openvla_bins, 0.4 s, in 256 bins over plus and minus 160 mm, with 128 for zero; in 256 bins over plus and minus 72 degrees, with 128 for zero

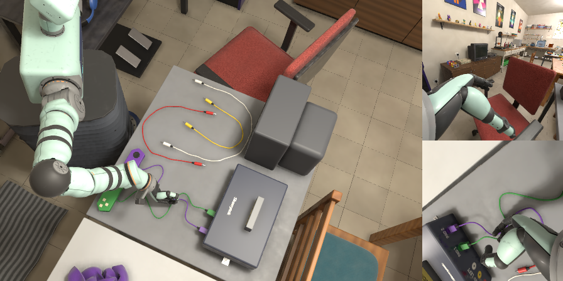R -107 201 1244, 96 26 14, -24 42 87, 13, tips 14 22 90, 14 58 92, 6 37 62. L -119 -592 1406, 41 83 38, -82 52 -23, 81, tips 13 10 103, 18 -89 104, 3 -89 105. Base. Camera 1305, 5 -39 -92

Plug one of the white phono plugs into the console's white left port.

121 111 135 180 143 150 41 128 128 128 128 128 128 128 128 128 128 128 128 128 128 128 255 128 128 128 128 128 128 128 128 128 128 128 128
